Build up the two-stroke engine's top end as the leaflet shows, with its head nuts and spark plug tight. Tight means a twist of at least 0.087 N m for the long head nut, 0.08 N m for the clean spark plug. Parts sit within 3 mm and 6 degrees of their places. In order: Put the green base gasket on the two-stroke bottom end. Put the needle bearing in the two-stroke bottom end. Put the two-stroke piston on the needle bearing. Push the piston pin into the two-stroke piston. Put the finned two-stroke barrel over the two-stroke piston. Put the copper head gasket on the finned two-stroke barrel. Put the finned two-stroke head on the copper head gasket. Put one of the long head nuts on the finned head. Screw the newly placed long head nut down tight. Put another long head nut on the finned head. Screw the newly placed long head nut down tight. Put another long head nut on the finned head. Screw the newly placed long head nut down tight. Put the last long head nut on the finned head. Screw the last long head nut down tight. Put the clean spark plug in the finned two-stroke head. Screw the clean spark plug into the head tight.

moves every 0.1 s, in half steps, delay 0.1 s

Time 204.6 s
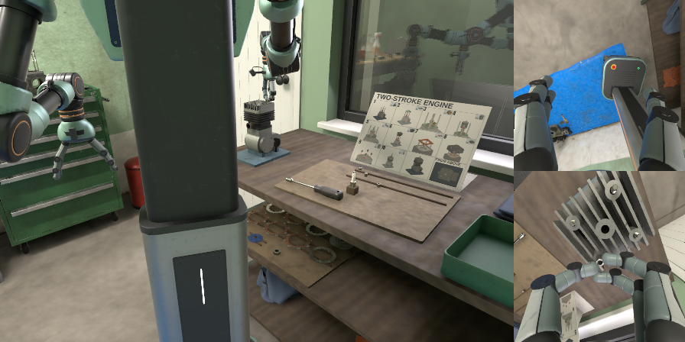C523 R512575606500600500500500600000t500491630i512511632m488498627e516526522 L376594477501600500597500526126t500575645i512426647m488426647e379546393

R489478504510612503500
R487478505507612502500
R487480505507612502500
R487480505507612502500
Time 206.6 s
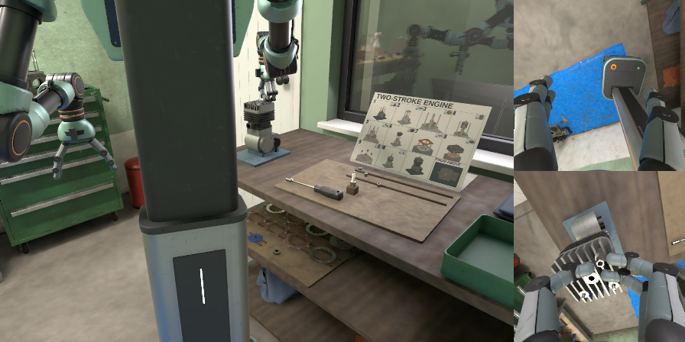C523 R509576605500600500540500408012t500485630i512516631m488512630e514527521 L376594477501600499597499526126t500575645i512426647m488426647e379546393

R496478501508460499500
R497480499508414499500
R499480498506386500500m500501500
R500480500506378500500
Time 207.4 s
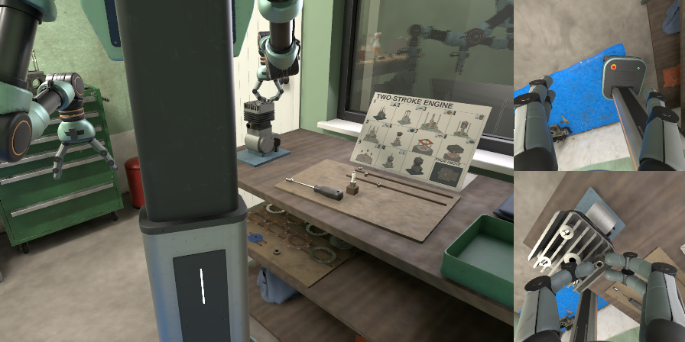C523 R511576605500600500598500519013t500484630i512515631m488514630e515528521 L376595477501600499597499526126t500575645i512426647m488426647e379546393

R498478507508384499500
R498478507507384497500
R497478510507384497500
R495478510508384499500
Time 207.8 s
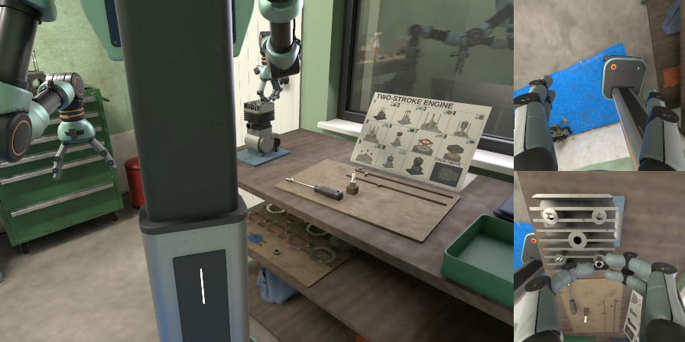C523 R512576605500600500553500585013t500484630i512515631m488514630e516527521 L376594477501600499597500526126t500575645i512426647m488426647e379546393

R494474511510382498500
R494474511510384498500
R492474512509384496500
R492474512509382496500
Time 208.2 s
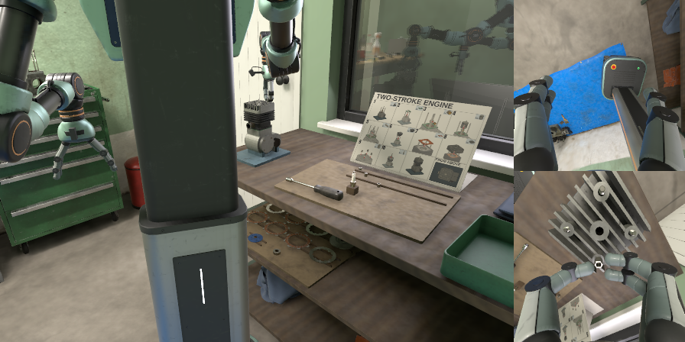C523 R512576606500600500482500598013t500484630i512515631m488514630e516526522 L376594477501600499597500526126t500575645i512426647m488426647e379546393

R490472512510380498500
R487472511510380498500
R487472511510378498500
R487472509510378498500
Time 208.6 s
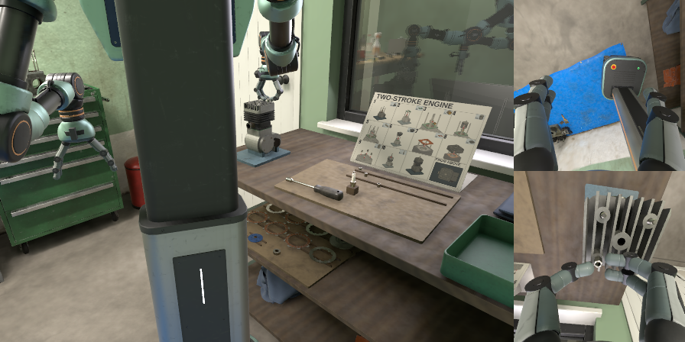C523 R511576607500600500408500540013t500484630i512515631m488514630e514525523 L376594477501600499597500526126t500575645i512426647m488426647e379546393

R486470508512380498500
R486470508512378498500
R487472505509378496500
R489472504509380496500
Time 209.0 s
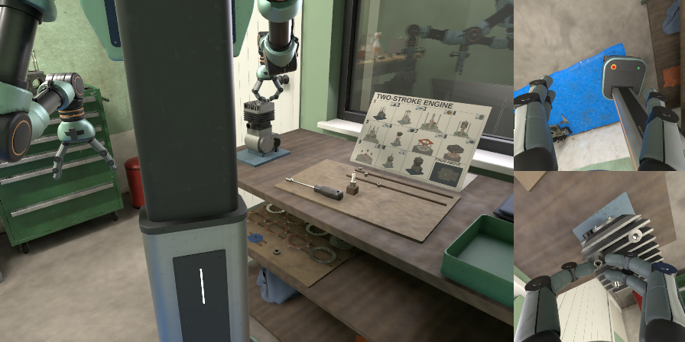C523 R509576607500600500410500456013t500484630i512515631m488514630e514525523 L376594477501600499597500526126t500575645i512426647m488426647e379546393

R490474502510378498500
R492474501510380498500
R492474501510396498500t500505500i500495500m500495500
R493476503508434499500
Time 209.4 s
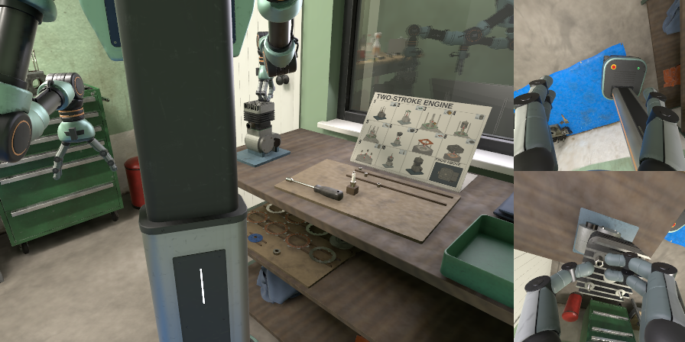C523 R509576606500600500472500404012t500485630i512514631m488513630e514526522 L376594477501600499597500526126t500575645i512426647m488426647e379546393

R493476503508468499500t500505500i500495500m500495500
R493476505t500501500i500499500m500495500
Rt500498499m500495500
Rt500500499i500499499m500498500
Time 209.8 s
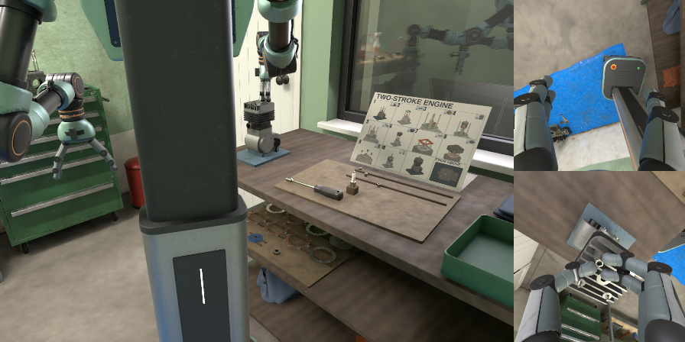C523 R509576606500600500485500401005t500488630i512512632m488507631e514526522 L376595477501600499597499526126t500575645i512426647m488426647e379546393

Rt500506496i500494496m500497497
Rt500512493i500489494m500493495
Ri500490495m500494496
Rt500511493i500489494
R495478504t500512493i500487494m500497499
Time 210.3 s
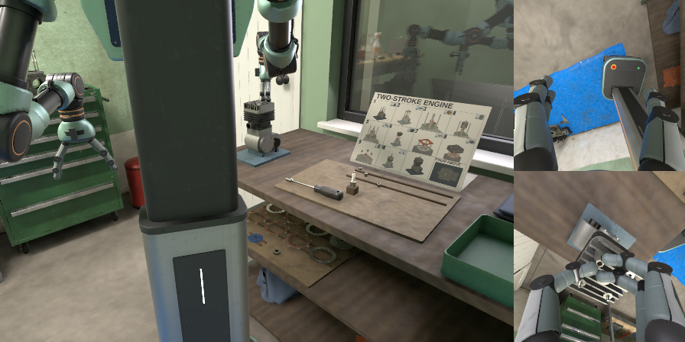C523 R509576606500600500485500401000t500490629i512512631m488501626e514526522 L376594477501600499597500526126t500575645i512426647m488426647e379546393

Rt500512492
R495478504t500513491i500485492m500497498
Rt500515489i500484491m500496497
R495478504509502501500t500517487i500482489m500494496
R496478506509538501500t500518486i500481488m500493495
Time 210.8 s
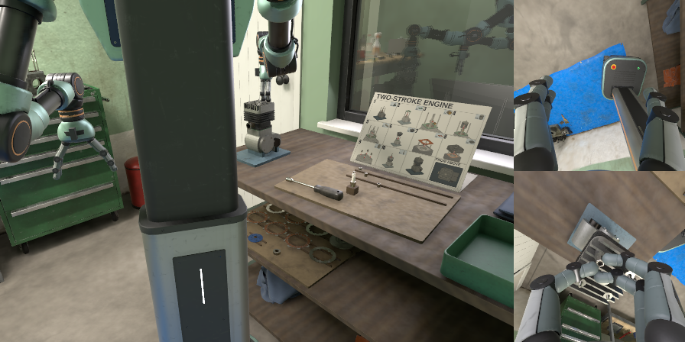C523 R509576606500600500484500401000t500490630i512512631m488499626e514526522 L376595477501600499597500526126t500575645i512426647m488426647e379546393

R497476508510584503500t500519486i500480488m500493495
R497476510508610503500
R497476510508618503500
R497474510508618503500
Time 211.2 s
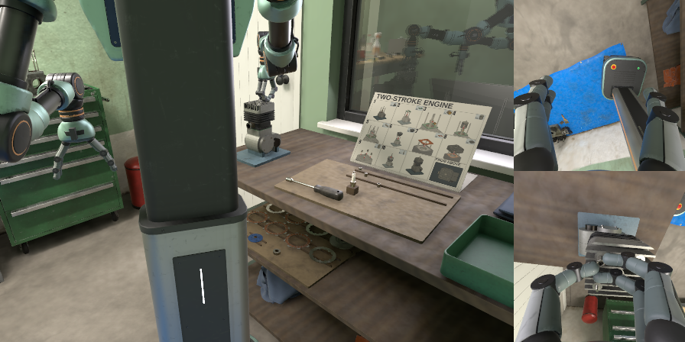C523 R510576607500600500423500436000t500491630i512512632m488499626e514525523 L376594477501600499597500526126t500575645i512426647m488426647e379546393

R497474508510618503500
R497474508510616503500
R497474508510618503500
R496474506510620503500
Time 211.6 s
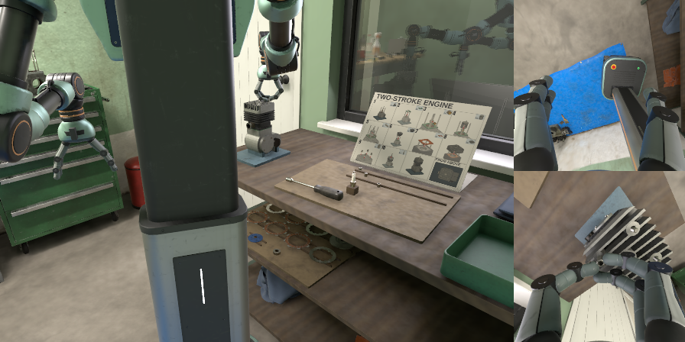C523 R511576607500600500401500517000t500491630i512512632m488499626e515525523 L376594477501600499597500526126t500575645i512426647m488426647e379546393

R496474506510620503500i500478487m500493495
R495474504510616503500
R493476505510618503500
R493476505510616503500
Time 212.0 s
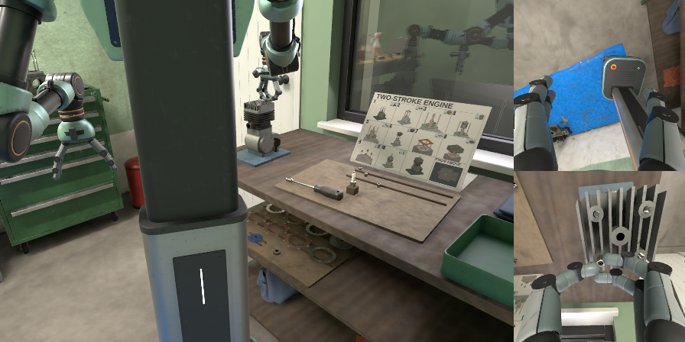C523 R512576606500600500450500587000t500491630i512512632m488499626e515525522 L376594477501600500597500526126t500575645i512426647m488426647e379546393

R493478505510614503500
R491478505510614503500
R491480504510614503500
R491480505509614501500
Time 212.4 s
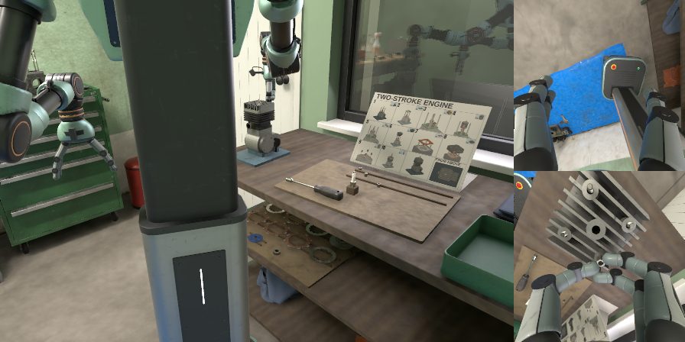C523 R512576605500600500531500595000t500491630i512512632m488499626e516527521 L376594477501600500597499526126t500575645i512426647m488426647e379546393

R491480505507614502500
R491482505507614502500
R491482505507612502500
R491482505507612502500
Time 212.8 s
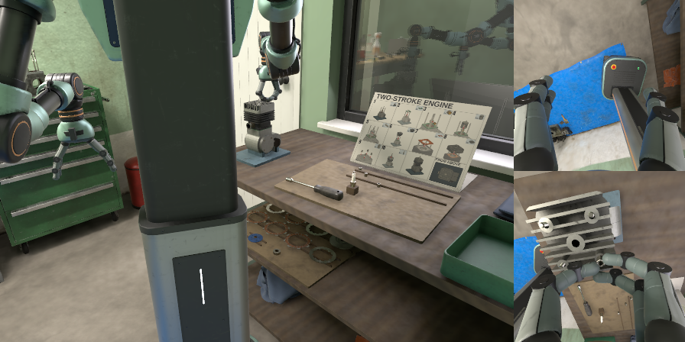C523 R511576604500600500591500542000t500491630i512512632m488499626e516527521 L376595477501600500597499526126t500575645i512426647m488426647e379546393

R492484507507614502500
R492484507507616502500 L490504495
R492482507507618502500
R493482509507620502500
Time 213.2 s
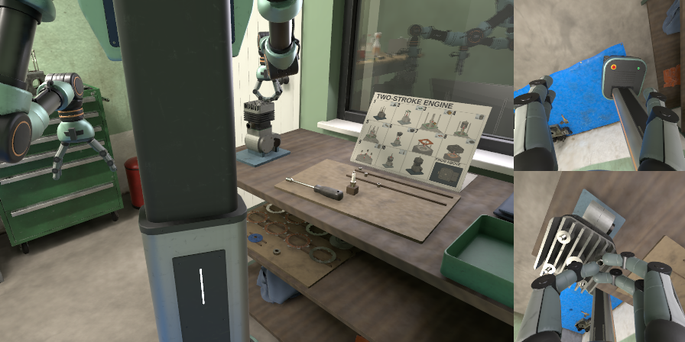C523 R509576604499600500591501459000t500491630i512512632m488499626e515527521 L376595477501600500597499526126t500575645i512426647m488426647e379546393

R495482508507618502500
R495482508507604502500t500511492i500486493m500496497
R497482508506566500500t500502499i500497499m500499500
R498482505506526500500t500499500i500501500m500501500
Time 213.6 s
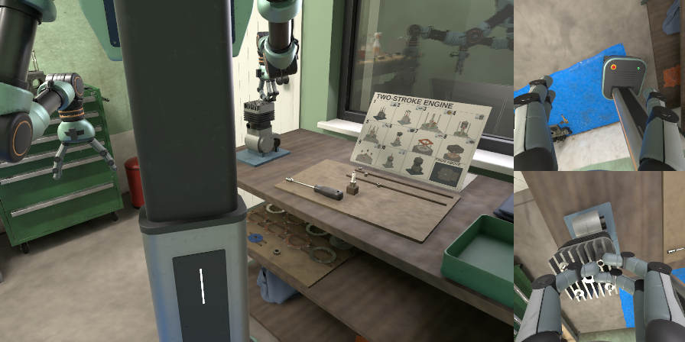C523 R509576605500600500543500410000t500491630i512512632m488499627e514527521 L376595477501600499597499526126t500575645i512426647m488426647e379546393

Rt500497500i500503500m500503500
R497480503509500501500t500496500i500504500m500504500
Rt500494500i500506500m500510501
Ri500502499m500511502
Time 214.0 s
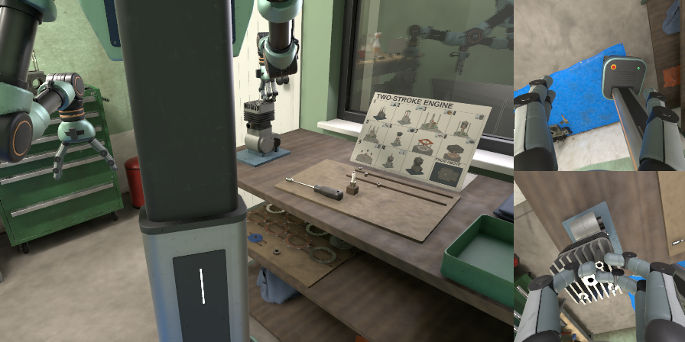C523 R509576605500600500540500408007t500486630i512516632m488503627e514527521 L376595477501600499597500526126t500575645i512426647m488426647e379546393

Ri500499499m500510503
R493478505508480499500t500500499
R494478502508436499500t500501500m500504502
R496478500508398499500
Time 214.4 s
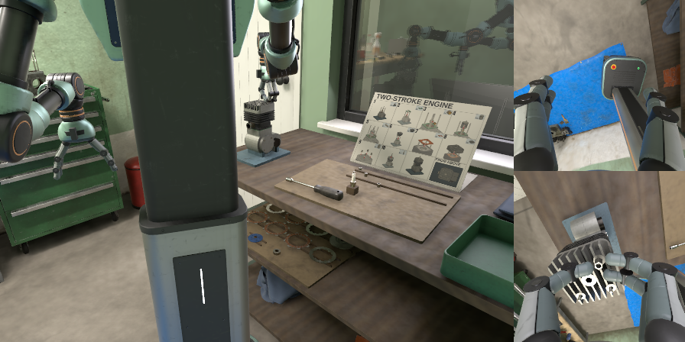C523 R509576605500600500549500413013t500484629i512515631m488512629e514527521 L376595477501600499597499526126t500575645i512426647m488426647e379546393

R499480498507382497500
R500480500507382497500
R501480502506382498500
R499480503506384498500
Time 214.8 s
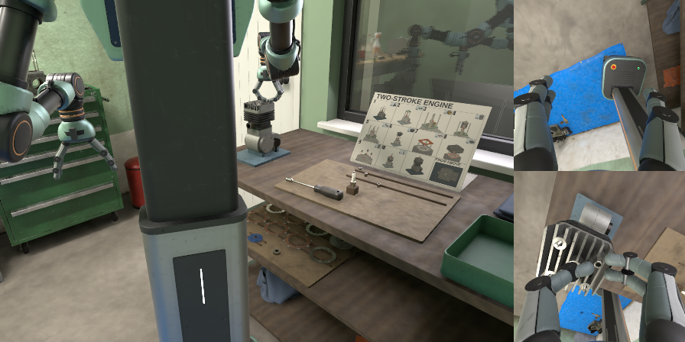C523 R511576604500600500599500488013t500485630i512515631m488514630e515528520 L376595477501600499597500526126t500575645i512426647m488426647e379546393

R498480505508382499500
R498480507508386499500
R500478506508384499500
R498478507508386499500
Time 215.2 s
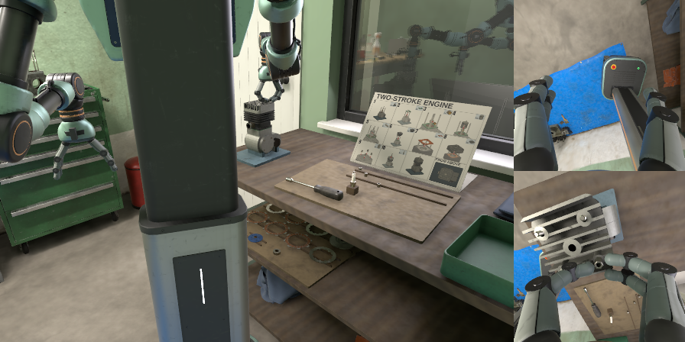C523 R512576605500600500576500566013t500485630i512515631m488514630e516527521 L376595477501600499597500526126t500575645i512426647m488426647e379546393

R497476510510384498500
R494476513509386496500
R494474513509386496500
R492474512507382497500
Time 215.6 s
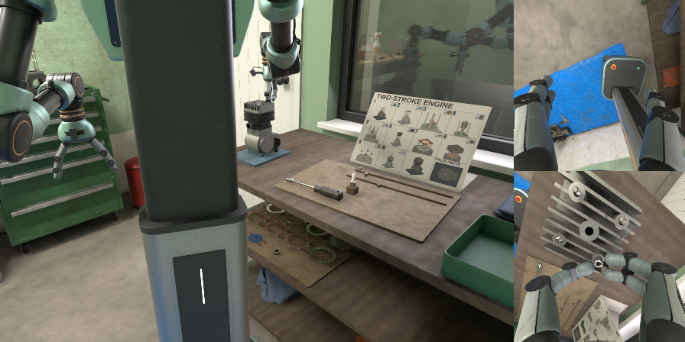C523 R512576606500600500502500600013t500485630i512515631m488514630e516526522 L376595477501600499597500526126t500575645i512426647m488426647e379546393

R492474512510384498500
R489472511510380498500
R489472511510380498500
R487470511509378496500
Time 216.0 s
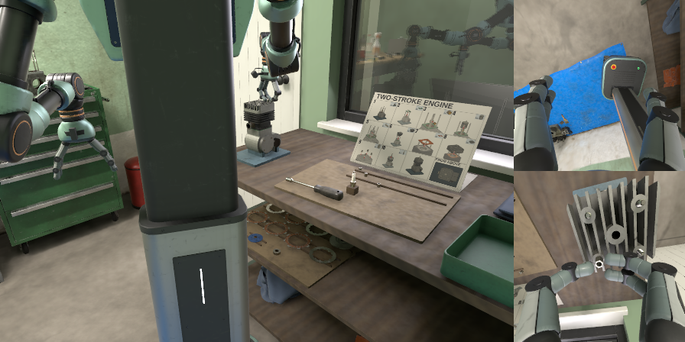C523 R512576607499600500426500567013t500485630i512515631m488514630e515525522 L376595477501600499597500526126t500575645i512426647m488426647e379546393

R487470511512378498500
R487470509512380498500
R488472507510380498500
R485472506509378496500
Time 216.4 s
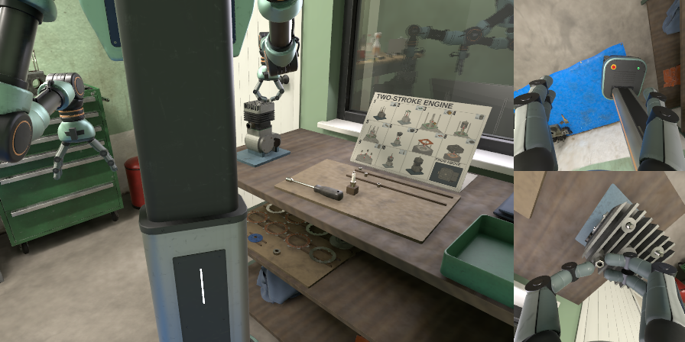C523 R510576607500600500401500487013t500485630i512515631m488514630e514525523 L376595477501600499597500526126t500575645i512426647m488426647e379546393

R487472505510380498500
R488474502510380498500
R490474502510380498500
R490474502510382498500t500503500i500497500m500498501
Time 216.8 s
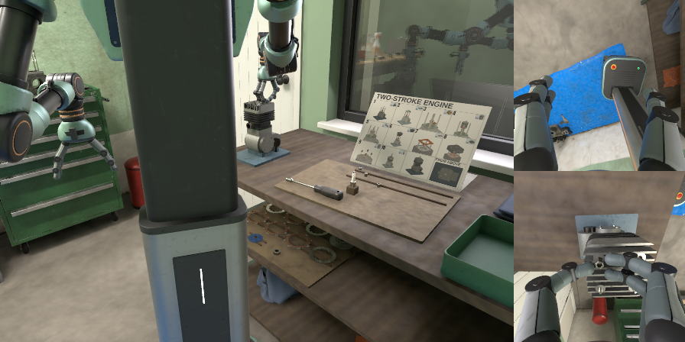C523 R509576607499600500446500416013t500485630i512515631m488514630e514526522 L376595477501600499597500526126t500575645i512426647m488426647e379546393

R493474503510414498500t500505500i500495500m500495501
R493476503510452498500t500505500i500495500m500495500
R493476505508482499500t500504500i500495500m500494500
Rt500499500i500497500m500494500
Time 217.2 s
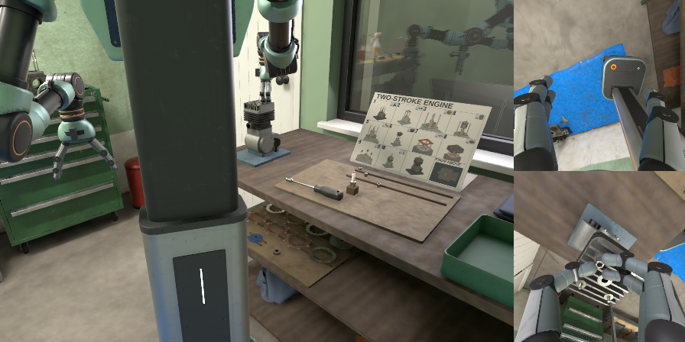C523 R509576606500600500485500401004t500489630i512511631m488509631e514526522 L376595477501600499597500526126t500575645i512426647m488426647e379546393

Rt500501498i500498498m500499499
Rt500508494i500492495m500495496
R494476507509502501500t500515489i500487492m500490492
R494474507509538501500t500518487i500484490m500488492
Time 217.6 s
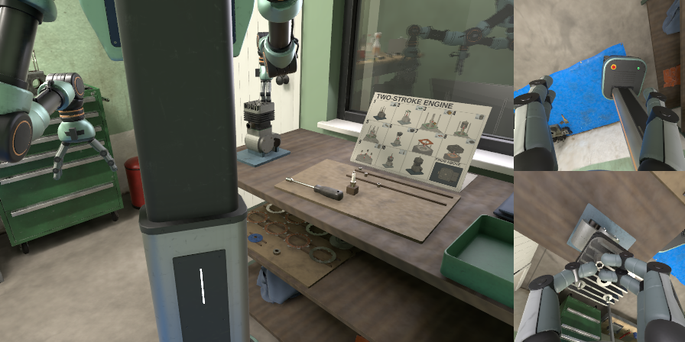C523 R509576606500600500484500401000t500489629i512511631m488503627e514526522 L376595477501600499597500526126t500575645i512426647m488426647e379546393

R493474509509584501500m500492495
R495474510510612503500t500515490i500484491m500496499
R495472510510618503500t500512492i500485492m500499500
R495472510510618503500t500514490i500484491m500497499
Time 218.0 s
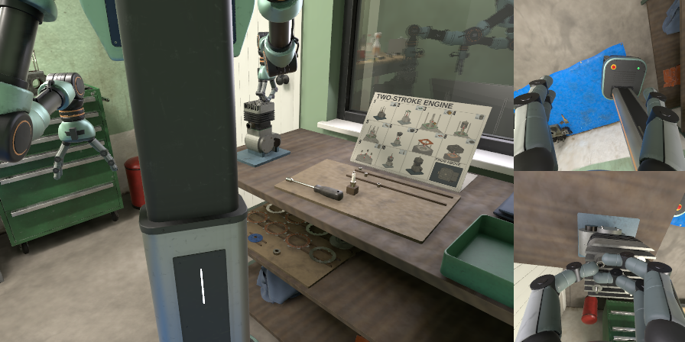C523 R510576607500600500423500436000t500490630i512512632m488499626e514525523 L376594477501600499597500526126t500575645i512426647m488426647e379546393

R495472510510618503500t500516488i500482490m500495497
R497472510510618505500t500517487i500481489m500494496
R497472508510620505500t500518486i500480488
R497472508510618503500t500519485i500479487m500493495
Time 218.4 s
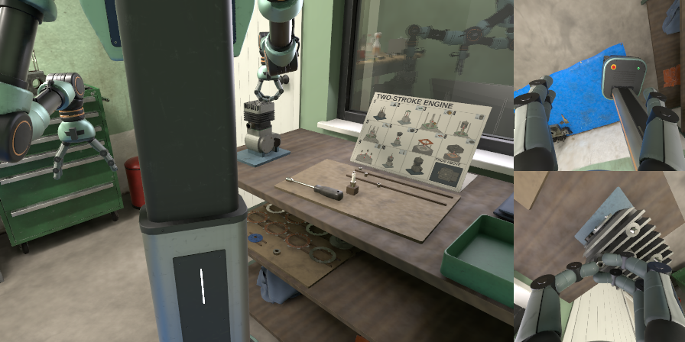C523 R511576607500600500402499518000t500490630i512512632m488499626e515525523 L376595477501600499597500526126t500575645i512426647m488426647e379546393

R497474508510618503500
R496474506510616503500
R496474506510620503500
R495476504508618503500
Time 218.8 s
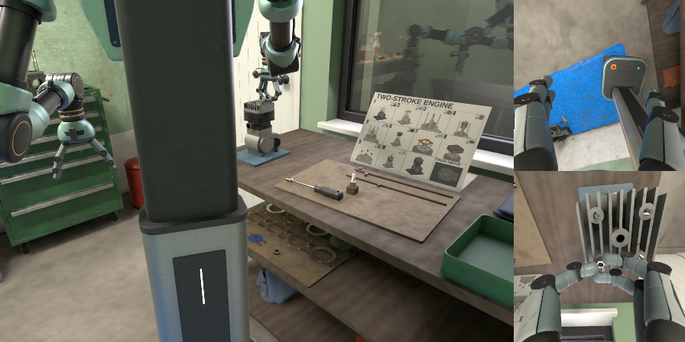C523 R512576606499600500451500587000t500490630i512512632m488498626e516526522 L376595477501600500597500526126t500575645i512426647m488426647e379546393

R495476504509612501500
R495478504509614501500
R495478504507614502500
R494480502507614502500
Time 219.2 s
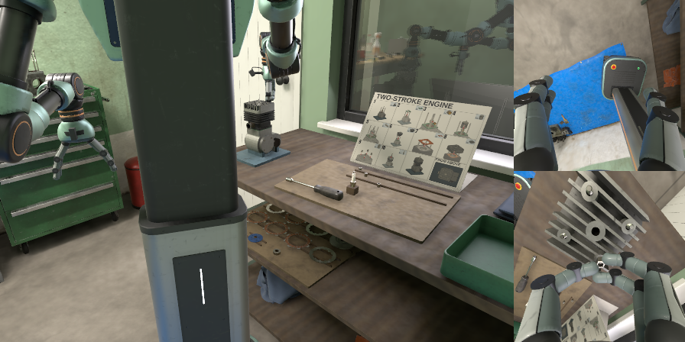C523 R511576605500600500531500595000t500490630i512512632m488498626e516527521 L376595477501600500597499526126t500575645i512426647m488426647e379546393

R493480503507612502500
R493480503507614502500
R493482503507616502500
R493482503507614502500
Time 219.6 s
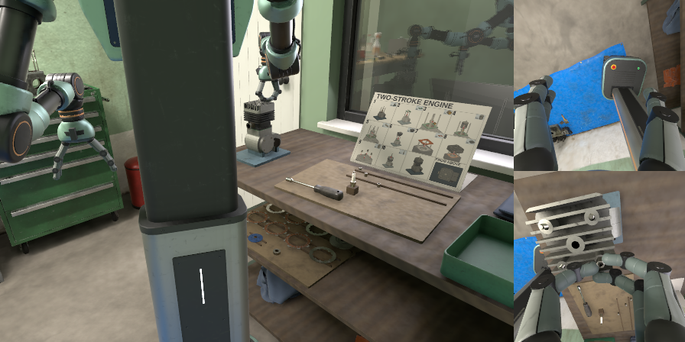C523 R511576604500600500592500540000t500490630i512512632m488498626e516528521 L376595477501600499597500526126t500575645i512426647m488426647e379546393

R493482503507612502500
R493482503507614502500
R493482505505614502500
R493482505505620502500
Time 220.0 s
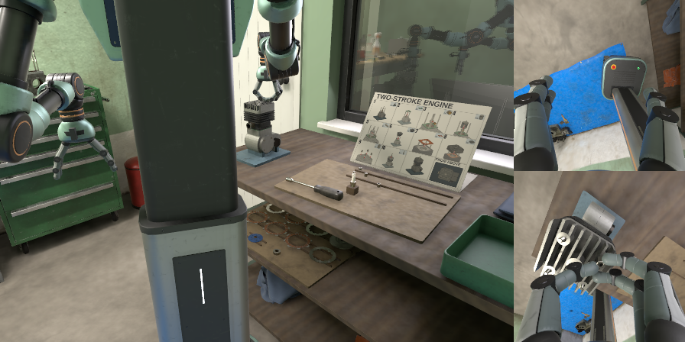C523 R509576605499600500592501460000t500490630i512512632m488498626e515528521 L376595477501600499597500526126t500575645i512426647m488426647e379546393

R491480505507620502500
R493480505507602502500t500512492i500486492m500496497
R493480505507564502500t500502499i500497499m500499500
R494480502507528502500t500499500i500501500m500501500
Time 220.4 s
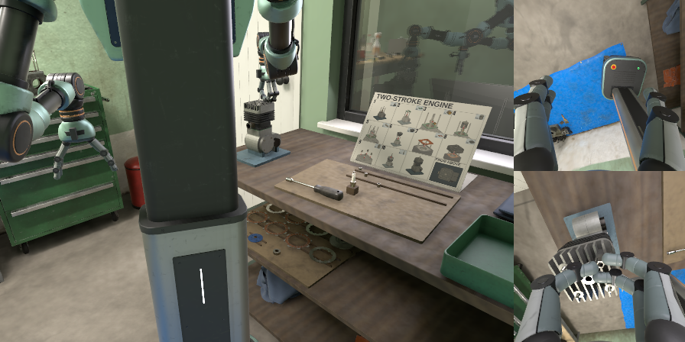C523 R509576606500600501544501410000t500490630i512511632m488498627e514527521 L376595477501600499597500526126t500575645i512426647m488426647e379546393

Rt500497500i500503500m500503500
Rt500496499i500505500m500504499
Rt500494500i500506500m500510501
Rt500495499i500502499m500511502
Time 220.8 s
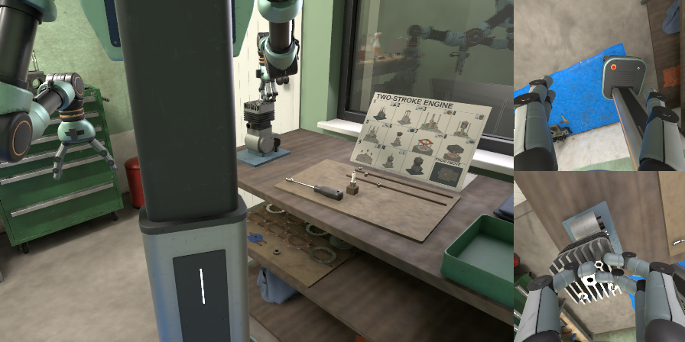C523 R509576605499600500540501408007t500486630i512515632m488503626e514527521 L376595477501600499597500526126t500575645i512426647m488426647e379546393

Rt500498500i500499499m500510504
R495478504508482499500m500507503
R496478501507438497500t500501500
R497480499507402497500
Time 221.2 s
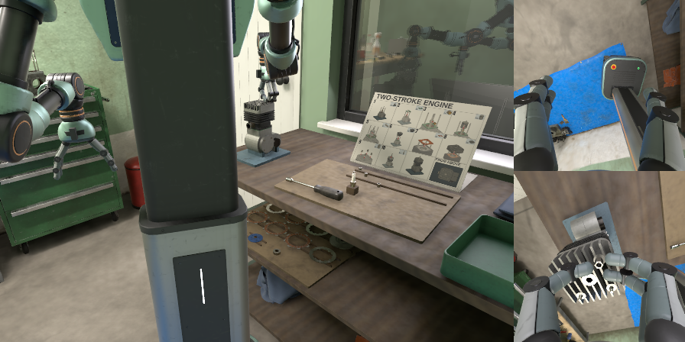C523 R509576605500600500556500417014t500484630i512515631m488513630e514527521 L376595477501600499597500526126t500575645i512426647m488426647e379546393

R498480501506386500500
R498480501506384500500
R499480503507382497500
R499480503507384497500
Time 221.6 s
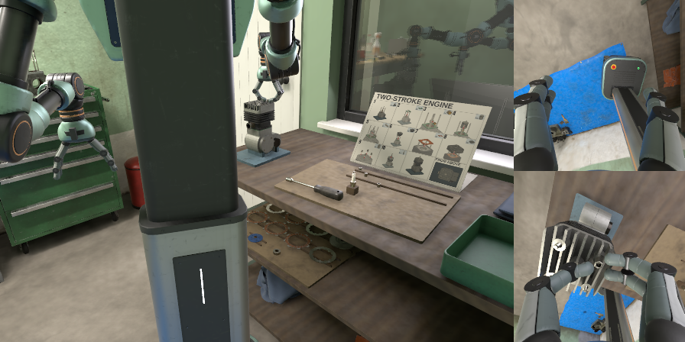C523 R510576604500600500599500485013t500484630i512515631m488514630e515528520 L376595477501600499597500526126t500575645i512426647m488426647e379546393

R500480504508382499500
R500478504508382499500
R498478507508384499500
R499478509507386497500
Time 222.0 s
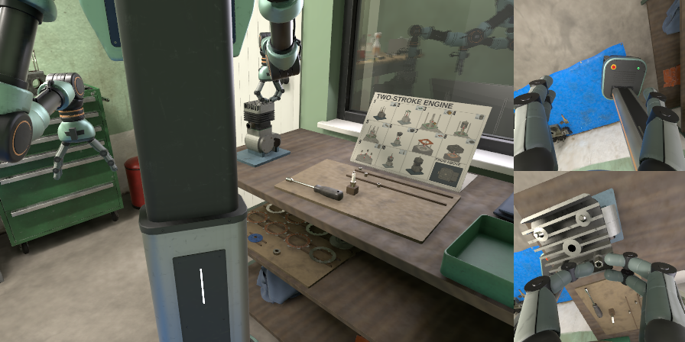C523 R511576605500600500577500564013t500484630i512515631m488514630e516527521 L376595477501600499597500526126t500575645i512426647m488426647e379546393

R497478510509384496500
R495476510510384498500
R494474511508382499500
R494474513507382497500
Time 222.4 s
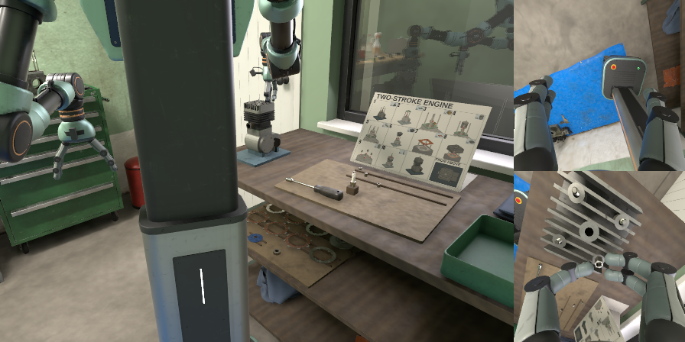C523 R512576606499600500504500600013t500484630i512515631m488514630e516526521 L376595477501600499597499526126t500575645i512426647m488426647e379546393

R492474512509384496500
R490472512510384498500
R487472511510382498500
R487470511512382498500
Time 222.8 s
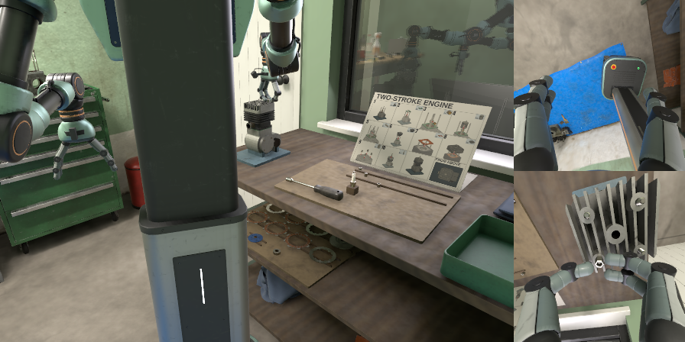C523 R512577607500600500428500569013t500484630i512515631m488514630e515525523 L376595477501600499597500526126t500575645i512426647m488426647e379546393

R487470511512384498500
R487470509510380498500
R486470508510378498500
R486472508512378498500
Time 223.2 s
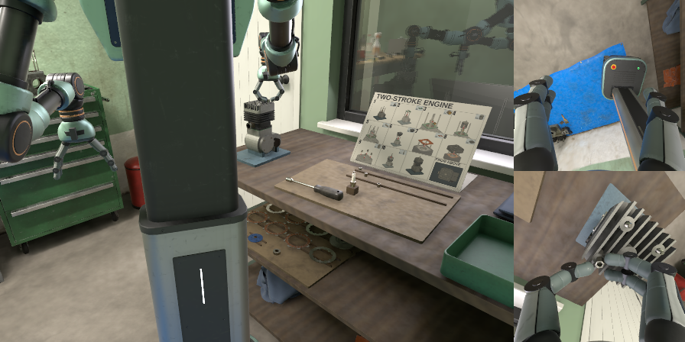C523 R510576607499600500400499492013t500484630i512515631m488514630e514525523 L376595477501600499597500526126t500575645i512426647m488426647e379546393

R487472505512376498500
R489474504509376496500
R490474502509378496500
R490474502510378498500
